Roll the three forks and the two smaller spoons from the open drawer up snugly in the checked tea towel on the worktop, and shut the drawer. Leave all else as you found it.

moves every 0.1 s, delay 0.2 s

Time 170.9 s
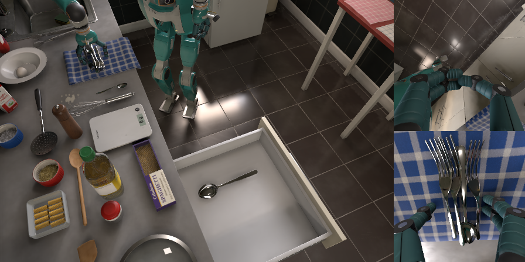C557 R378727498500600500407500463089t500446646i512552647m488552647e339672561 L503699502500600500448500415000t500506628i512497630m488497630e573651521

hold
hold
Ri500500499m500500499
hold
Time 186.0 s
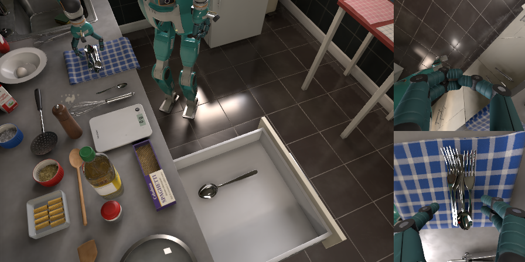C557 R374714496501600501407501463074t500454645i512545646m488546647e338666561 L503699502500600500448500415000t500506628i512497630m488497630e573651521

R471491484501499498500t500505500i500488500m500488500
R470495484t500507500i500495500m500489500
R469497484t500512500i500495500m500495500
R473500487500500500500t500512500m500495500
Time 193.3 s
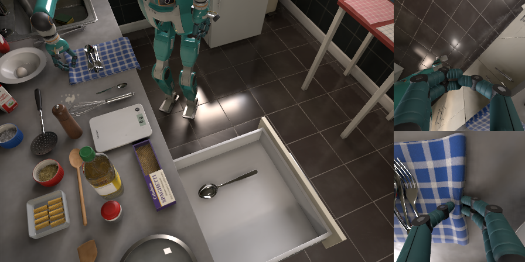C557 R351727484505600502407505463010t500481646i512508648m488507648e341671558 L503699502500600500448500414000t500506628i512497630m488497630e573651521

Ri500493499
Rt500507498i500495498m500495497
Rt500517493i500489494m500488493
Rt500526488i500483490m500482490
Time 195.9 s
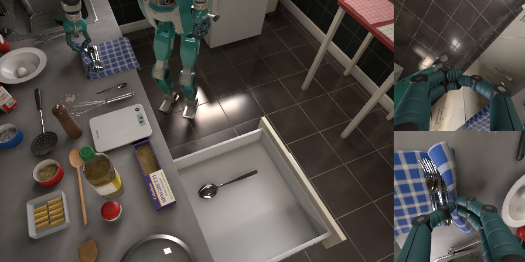C557 R370706492475596490411473464000t500485645i512502646m488502646e341660558 L503699502500600500448500415000t500506628i512497630m488497630e573651521

R524509510495500513500e514487488
R523517509495500513500e516488486
R521518508495500513500e520487484
R518519508496500511500e520490484
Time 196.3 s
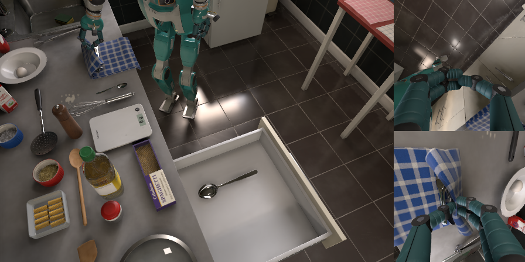C557 R381709496457588482418453467000t500486645i512502646m488502646e347654553 L503698502500600500448500415000t500506628i512497630m488497630e573651521

R514516506497500508500e518491487
R511518505498500507500t500524488e518494487
R510517504498500507500e519495487
R510517504498500506500e519501487
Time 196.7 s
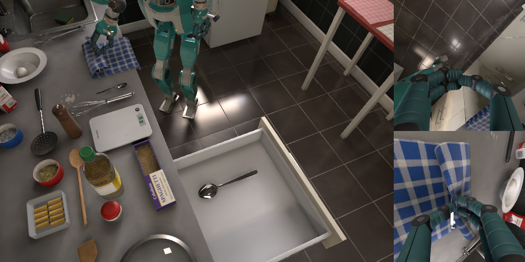C557 R387716499444580478426440470000t500486645i512502646m488502646e356650547 L503698502500600500448500414000t500506628i512497630m488497630e573651521

R509515503497500505500
R506510502498500503500
hold
hold
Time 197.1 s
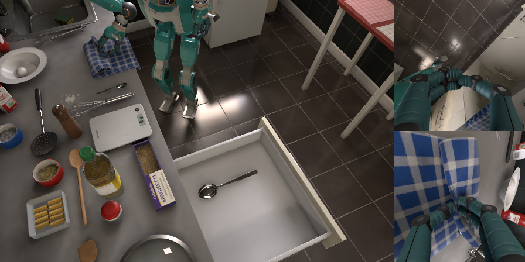C557 R391723500439575475430434472000t500486645i512502646m488503647e362652542 L503699502500600500448500414000t500506628i512497630m488497630e573651521

hold
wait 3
R499500500500500501500
hold
R500500500
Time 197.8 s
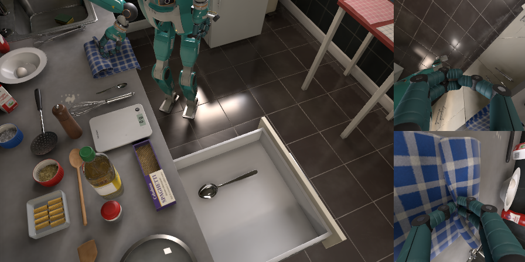C557 R390722500439575475430434472000t500486645i512502646m488503646e362652542 L503699502500600500448500415000t500506628i512497630m488497630e573651521

hold
hold
hold
hold
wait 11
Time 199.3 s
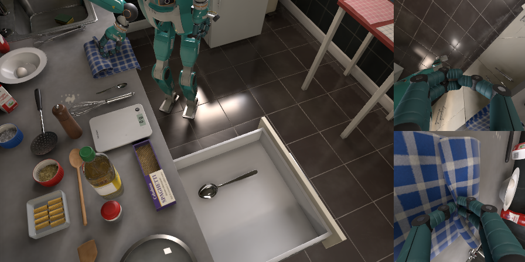C557 R390722500438574475431433472000t500486645i512502646m488503646e362652542 L503699502500600500448500415000t500506628i512497630m488497630e573651521

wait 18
R503501502
R507503504500500501500
R509503504500500502500e510500494
R508503503e511496495
R504501502499500501500
hold
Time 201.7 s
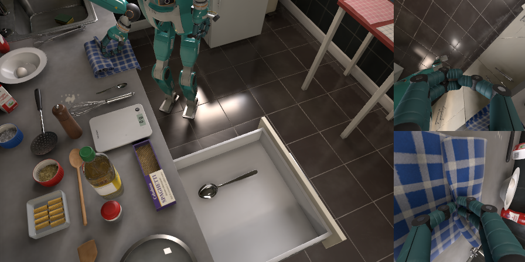C557 R393723501437573475432432472000t500486645i512502646m488503647e366652540 L503699502500600500448500415000t500506628i512497630m488497630e573651521

hold
R500501500
hold
hold
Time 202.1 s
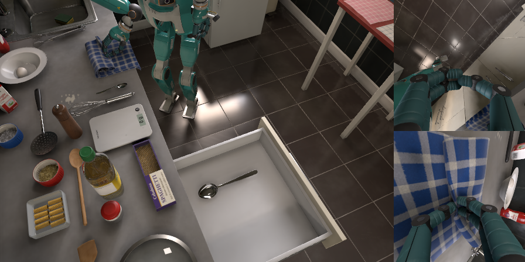C557 R394724502436573474433431473000t500486645i512502646m488503647e366651540 L503699502500600500448500415000t500506628i512497630m488497630e573651521

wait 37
Rt500523489i500484491m500481490
Rt500515493i500493495m500491494
Rt500503499i500507500m500506499
Rt500495501i500515501m500515500
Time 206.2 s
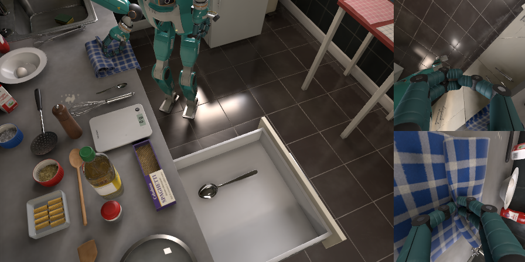C557 R394724502436573474433431473000t500486645i512503646m488503647e366651540 L503699502500600500448500415000t500506628i512497630m488497630e573651521

Rt500494501i500515501m500515500
Rt500493502m500512501
Rt500497500i500505500m500505500
Ri500501500m500501500
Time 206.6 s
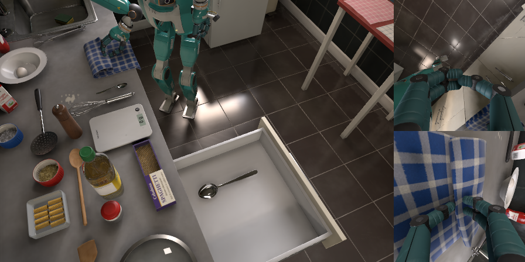C557 R394724502436573474433431473020t500482645i512518647m488518646e366651540 L503698502500600500448500415000t500506628i512497630m488497630e573651521

Rt500499500
hold
Rt500498501
hold
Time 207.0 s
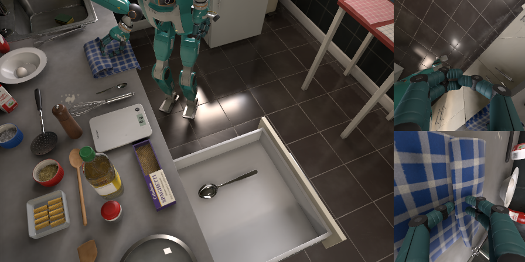C557 R394724502436573474433431473020t500482645i512519646m488519646e366651540 L503699502500600500448500415000t500506628i512497630m488497630e573651521

R501497500t500491501i500506500m500506500
R503490501501500499500t500480500i500515500m500515500e504486501
R505483502t500469499i500522500m500522500e508477502
R507479502t500471498i500522500m500522500e505479503
R509480503t500487500e506483502
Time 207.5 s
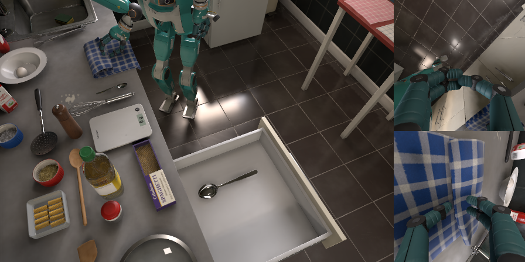C557 R395720502437573475432432472050t500464646i512531647m488531647e367646540 L503699502500600500448500415000t500506628i512497630m488497630e573651521

R512484505t500499500e512483500
R517487507500500502500t500504501e522479498
R522492509499500504500e531481495
R524497509498500505500i500501500m500501500e536483494
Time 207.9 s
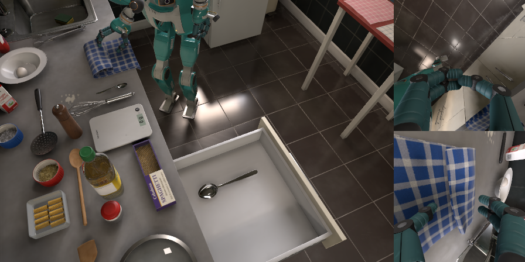C557 R399713504437573475432432472077t500451645i512545647m488545647e373638541 L502698502500600500448500414000t500506628i512497630m488497630e573651521

R525499509498500505500e538486494
R524498510498501505500e539487496
R525499510498501505500e542488498
R525500510498500506500e543489500
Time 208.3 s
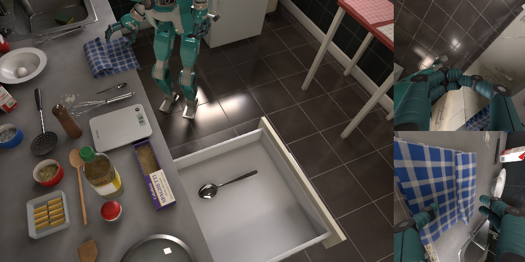C557 R411711509431567473438426475076t500453646i512546647m488545647e390631538 L503699502500600500448500415000t500506628i512497630m488497630e573651521

R525506510498500506500e550492502
R524511510497500506500e547500501
R524515509497500507500e546509500
R521522509498500507500e546514501
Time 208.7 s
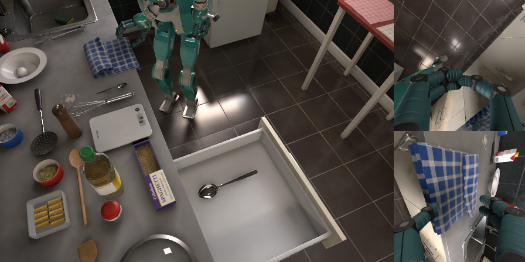C557 R420712512426560471444420478076t500453646i512546647m488546647e410628539 L503698502500600500448500415000t500506628i512497630m488497630e573651521

R517523506497500506500e540516502
R512526505498500505500
R504529502
R497529499
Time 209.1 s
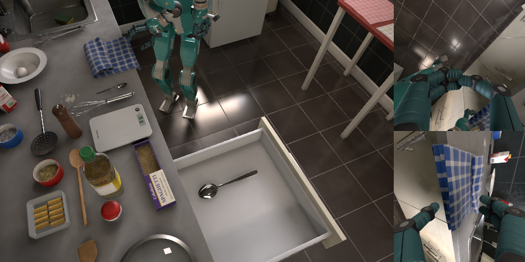C557 R429721516420551468452414481076t500453646i512546647m488546647e427637539 L503698502500600500448500415000t500506628i512497630m488497630e573651521

R491522496
R487515495
R485508494
R484503494
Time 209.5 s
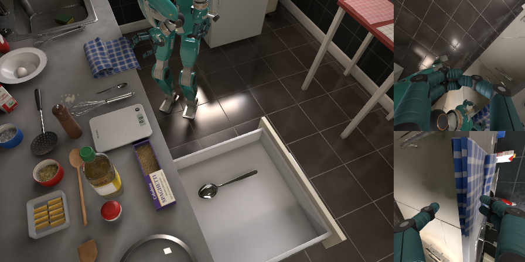C557 R426733515419550468454413481076t500453646i512546647m488546647e427644536 L503699502500600500448500415000t500506628i512497630m488497630e573651521

R483500493
R484499494
R484499494e486498497
R486499495e486500497
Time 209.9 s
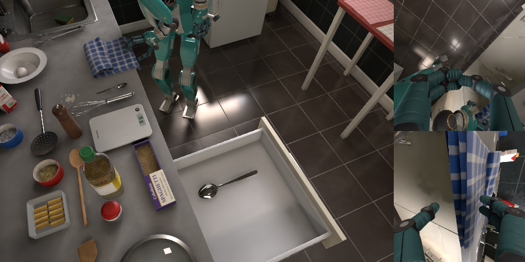C557 R420734512420550468454414481076t500453646i512546647m488546647e422643535 L503698502500600500448500415000t500506628i512497630m488497630e573651521

R492500497
hold
hold
hold
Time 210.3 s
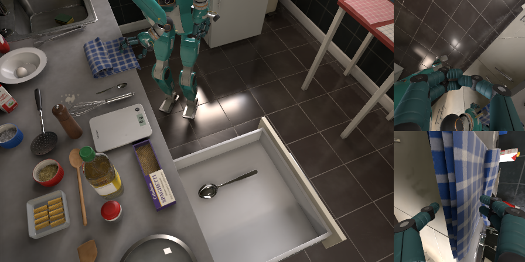C557 R415733510420550468453414481076t500453646i512546647m488546647e418643534 L503698502500600500448500414000t500506628i512497630m488497630e573651521

hold
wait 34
R501499500t500503500i500497500m500497500
Rt500505500i500495500m500495500
R501498500m500495500
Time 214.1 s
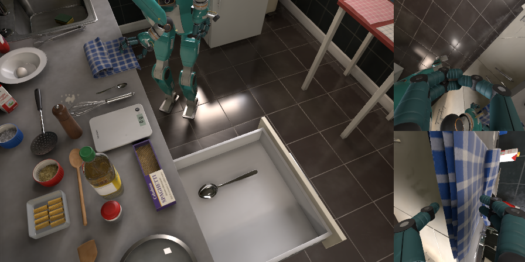C557 R416733510420550468454414481074t500454646i512545647m488545646e418643534 L503699502500600500448500415000t500506628i512497630m488497630e573651521

R501498501t500504500i500495500m500495500
R501498501t500505500i500495500m500495500
R501499500i500495500m500495500
R501499500t500505500i500495500m500495500
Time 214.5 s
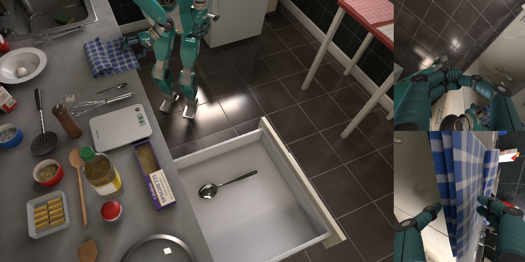C557 R416732511420550468454414481062t500460646i512539647m488539647e418642534 L503699502500600500448500415000t500506628i512497630m488497630e573651521

R502499501t500505500i500495500m500495500
R502498501t500505500i500495500m500495500
Rt500505500i500495500m500495500
R501498500t500505500i500495500m500495500
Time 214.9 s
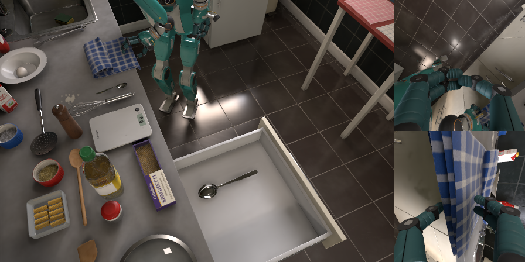C557 R417732511420550468454414481052t500465646i512534647m488534647e419642535 L503699502500600500448500415000t500506628i512497630m488497630e573651521

Rt500505500i500495500m500495500
R501499500499500500500t500505500i500495500m500495500
R502499501t500505500i500495500m500495500
R502498501t500505500i500495500m500495500
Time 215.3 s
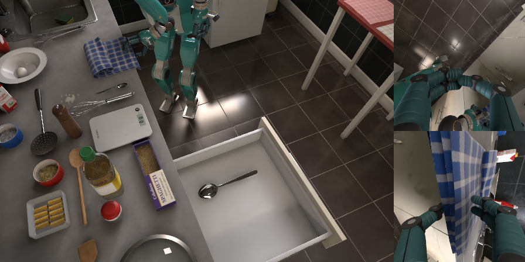C557 R417731511420550468454413481041t500470646i512528647m488528647e419642535 L503699502500600500448500415000t500506628i512497630m488497630e573651521

Rt500505500i500495500m500495500
R501499500t500505500i500495500m500495500
R502499500t500505500i500495500m500495500
R502498501t500505500i500495500m500495500
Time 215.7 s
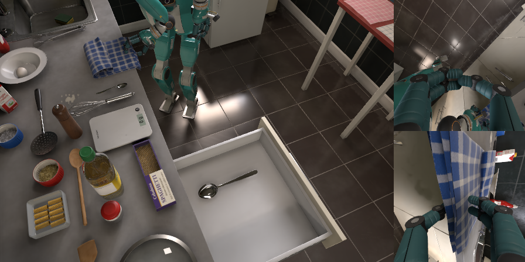C557 R418731511420550468454413481029t500476646i512523647m488522647e419641535 L503699502500600500448500415000t500506628i512497630m488497630e573651521

R501498501t500505500i500495500m500495500
R501498501t500505500i500495500m500495500
Rt500505500i500495500m500495500
R501499500t500505500i500495500m500495500
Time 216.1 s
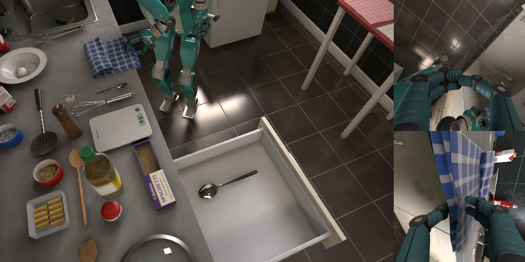C557 R418730512420550468454413481018t500482646i512517647m488517647e420641535 L503699502500600500448500415000t500506628i512497630m488497630e573651521

R501499500t500505500i500495500m500495500
R502498501t500505500i500495500m500495500
Rt500505500i500495500m500495500
R501499500t500505500i500494500m500494500
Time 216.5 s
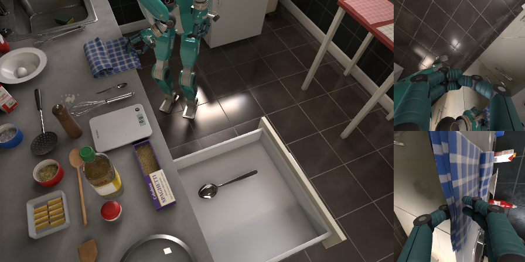C557 R419729512420550468454413481007t500488646i512512647m488512647e420641535 L503699502500600500448500415000t500506628i512497630m488497630e573651521

R501499500t500506499i500494499m500493499
Rt500507499i500493499m500492499
Rt500502499i500492499m500496499
Rt500504498i500496498m500495498
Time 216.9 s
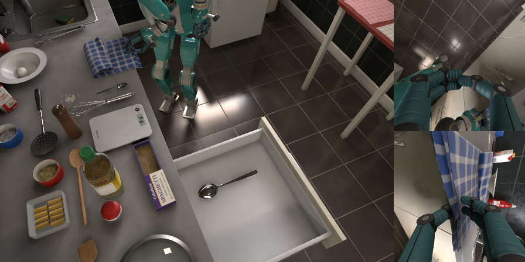C557 R419729512420550468454413481003t500490647i512510649m488511649e420640535 L503699502500600500448500415000t500506628i512497630m488497630e573651521

Rt500514493i500488494m500487494
Rt500523488i500481490m500480490
Rt500528484i500476488m500475488
Rm500475488
hold
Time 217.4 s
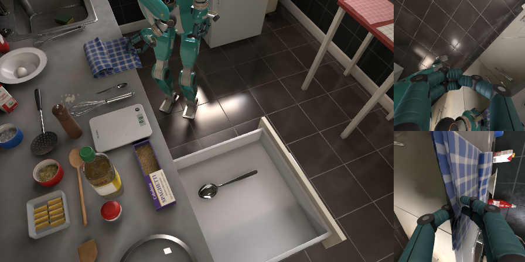C557 R419729512419550468454413482001t500492646i512509648m488510648e420640535 L503698502500600500448500415000t500506628i512497630m488497630e573651521

hold
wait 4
R499494500501500497500
R498487499502499494500
R496483499503499491500t500526485i500478489m500476488
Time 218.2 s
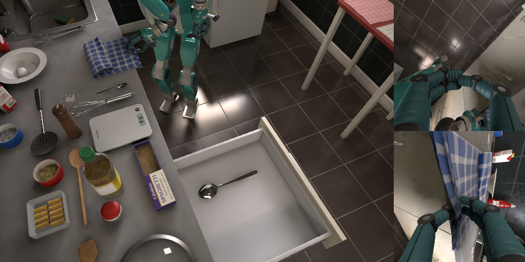C557 R419728512420551468453414481000t500492646i512508648m488510648e419639536 L503699502500600500448500415000t500506628i512497630m488497630e573651521

R494482498504500490500t500524486i500480489m500478489
R491478497505500488500t500524486i500479489m500479489
R488475495506500486500m500478489
R485475494506500485500t500525485i500478489
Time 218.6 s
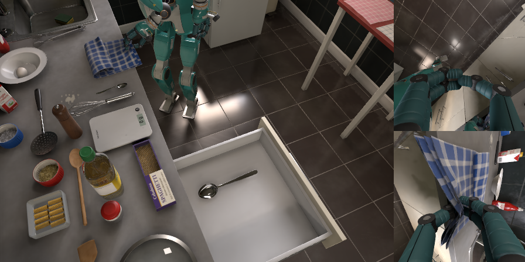C557 R417720511429564471441423476000t500493645i512507647m488508648e406629538 L503698502500600500448500415000t500506628i512497630m488497630e573651521

R482477493506501485500e450480517
R479480492507501484500e449486520
R478482491507500483500
R478486491507500483500
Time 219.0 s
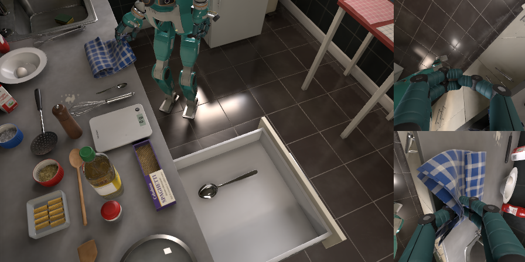C557 R409710508446581478425441470000t500493645i512507647m488507647e384620546 L503698502500600500448500415000t500506628i512497630m488497630e573650521

R477489491507500483500
R478492491506500484500
R479495491506500484500
R479497491507500483500
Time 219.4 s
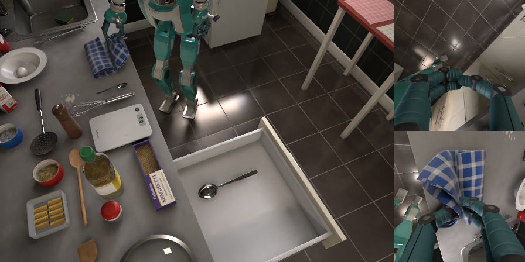C557 R400705504468594487413465465000t500493645i512507647m488507647e363622555 L503699502500600500448500415000t500506628i512497630m488497630e573650521

R479499491507500483500m500478489
R480501491506500483500
R481503492506500483500
R482506492506499484500
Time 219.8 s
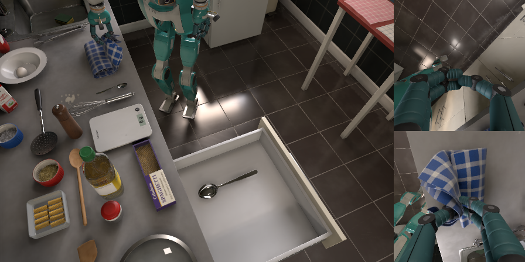C557 R391705501493600497407492463000t500493645i512507647m488507647e351629560 L503698502500600500448500415000t500506628i512497630m488497630e573650521

R484508493506499484500
R485509493506500484500
R486509494506500485500
R487510495505500487500
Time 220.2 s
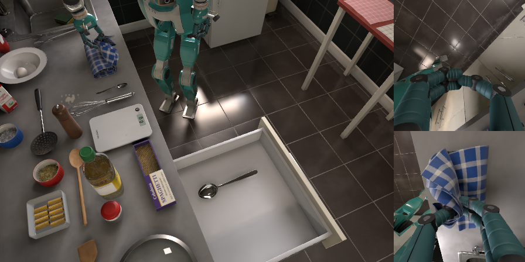C557 R384708498517598506409518463000t500493646i512507647m488507647e344638562 L503698502500600500448500414000t500506628i512497630m488497630e573650521

R489511495505500488500
R490512495505500489500
R491512496504500489500e500515492
R491511496504500490500
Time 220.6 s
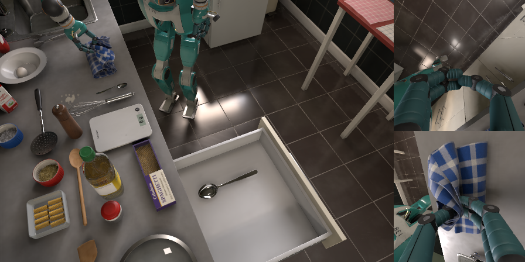C557 R379713496537592515415540465000t500493646i512507647m488507647e343647560 L503698502500600500448500415000t500506628i512497630m488497630e573650521

R492510496504500491500
R495505497
R498502500500500498500
R500500501
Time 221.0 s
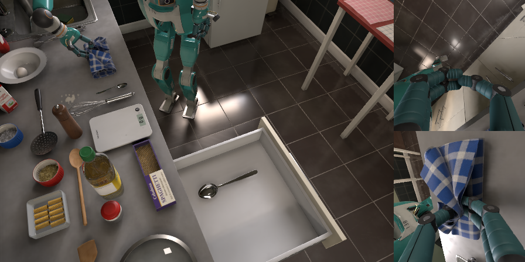C557 R377717495546587519420550467000t500493646i512507647m488507647e343652557 L503698502500600500448500414000t500506628i512497630m488497630e573651521

hold
hold
hold
hold
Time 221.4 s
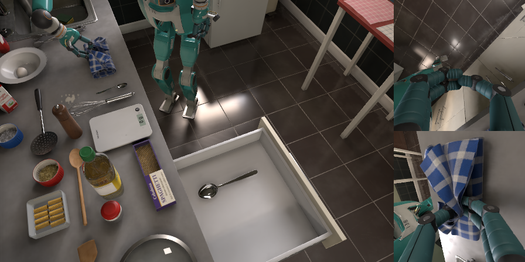C557 R377717495547586518420550467000t500493646i512507647m488507647e343652558 L503699502500600500448500414000t500506628i512497630m488497630e573651521

hold
hold
hold
hold
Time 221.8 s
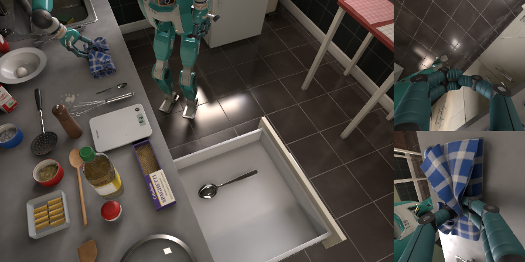C557 R377717495547586518420550467000t500493646i512507647m488507647e343652558 L503699502500600500448500415000t500506628i512497630m488497630e573651521

hold
hold
hold
hold
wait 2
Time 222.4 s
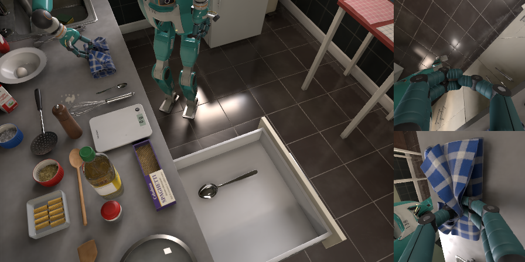C557 R377716495547586518420550467000t500493646i512507647m488507647e343652558 L503699502500600500448500415000t500506628i512497630m488497630e573651521

hold
hold
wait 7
R500500499501500501500i500479489m500479489
Rt500517490i500486493m500486493
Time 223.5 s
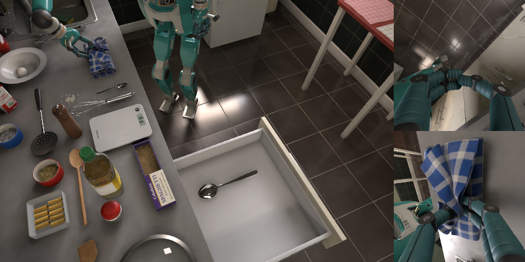C557 R377717495547586518420550467000t500493646i512507647m488507647e343652558 L503699502500600500448500415000t500506628i512497630m488497630e573651521

Rt500502497i500500497m500500497
Rt500490500i500509499m500509499
Rt500489501i500510500m500511500
Rt500488501i500510501m500511501
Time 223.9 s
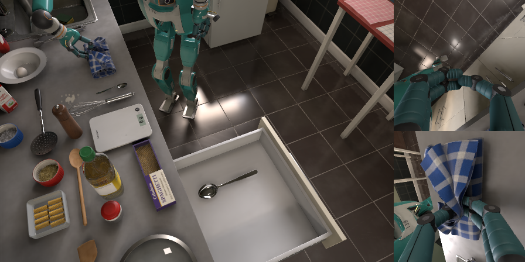C557 R377717495546587519420550468001t500491644i512509646m488509646e343652557 L503699502500600500448500415000t500506628i512497630m488497630e573651521

Rt500495500i500505500m500505500
R499500500t500499500i500501500m500501500
R494500498500500501500m500499500
R488501495499500502500t500503500i500498500m500498500
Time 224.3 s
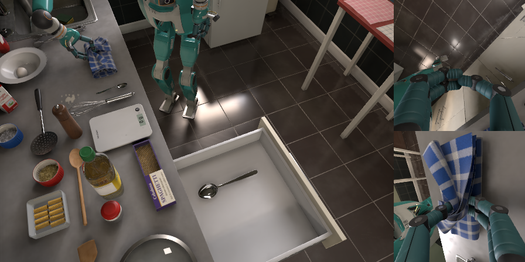C557 R377716495546587519420550468020t500481645i512518646m488518646e343652557 L503699502500600500448500415000t500506628i512497630m488497630e573651521

R485502494499500502500t500506498i500496499m500495499
R485502494499500502500i500496499
R486501494499500503500t500503499
R486501493499500503500t500496501i500502501m500503501
